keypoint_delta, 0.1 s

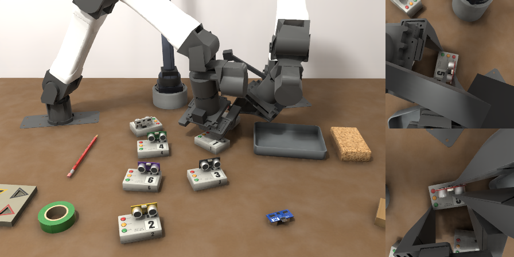R 72 463 858, 16 94 31, 86 3 -52, 69. L 106 434 873, -44 86 25, 52 1 86, 13. Camera 480, 0 49 87, 100 0 0

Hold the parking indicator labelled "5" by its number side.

R500500500509500495491500505 L500501500495499492505499509
